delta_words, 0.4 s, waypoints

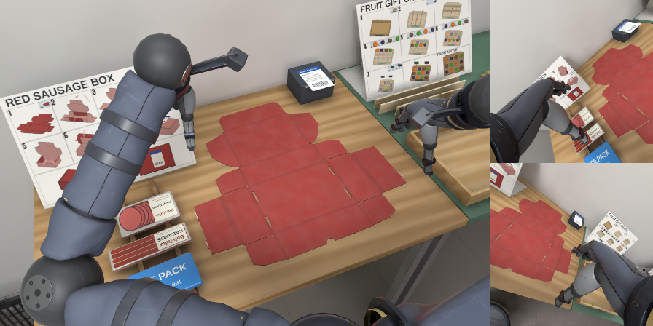R 300 552 534, 0 100 0, -24 0 97, 96, tips 15 -12 123, 21 106 124, 4 106 125, -13 107 122, -28 104 102. L -129 477 542, 0 100 0, 24 0 -97, 96, tips 15 12 123, 21 -106 124, 4 -106 125, -13 -107 122, -28 -104 102. Base. Camera 832, -3 74 67, 100 4 0

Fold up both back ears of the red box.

R right 0 L left 1 up 1 B538501533
